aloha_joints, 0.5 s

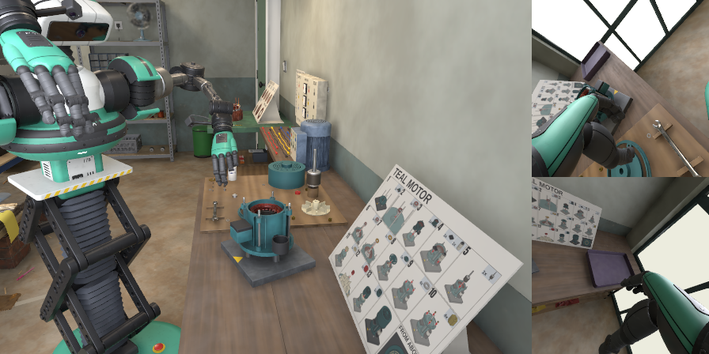R joints 109 60 -69 113 -99 95 -129, 461 -212 424, 0 0 -100, 100 0 0, 96, tips 15 -12 123, 21 106 124, 4 106 125, -13 107 122, -28 104 102. L joints 82 110 -94 141 91 -41 -28, 319 283 152, 11 7 -99, -62 79 -1, 50, tips 15 -15 124, 24 -79 125, 6 -79 126, -10 -40 66, -21 -39 60. Torso joints 304. Base. Camera 1041 -469 539, -56 75 -35, 80 60 0
[1.439, 1.919, -1.634, 2.463, 1.595, -0.707, -0.487, 0.52, 0.015, -0.015, 0.124, 0.024, -0.079, 0.125, 0.006, -0.079, 0.126, -0.010, -0.040, 0.066, -0.021, -0.039, 0.060, 1.904, 1.054, -1.213, 1.977, -1.729, 1.667, -2.258, 1.00, 0.015, -0.012, 0.123, 0.021, 0.106, 0.124, 0.004, 0.106, 0.125, -0.013, 0.107, 0.122, -0.028, 0.104, 0.102, 0.304, 0.000, 0.000, 0.000]

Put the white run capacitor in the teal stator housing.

[1.535, 2.248, -1.779, 2.311, 2.042, -0.946, -1.373, 0.52, 0.015, -0.014, 0.124, 0.024, -0.079, 0.125, 0.006, -0.080, 0.126, -0.010, -0.040, 0.066, -0.021, -0.039, 0.059, 1.902, 1.054, -1.214, 1.978, -1.731, 1.666, -2.257, 1.00, 0.015, -0.012, 0.123, 0.021, 0.106, 0.124, 0.004, 0.106, 0.125, -0.013, 0.107, 0.122, -0.028, 0.104, 0.102, 0.305, 0.000, 0.000, 0.000]
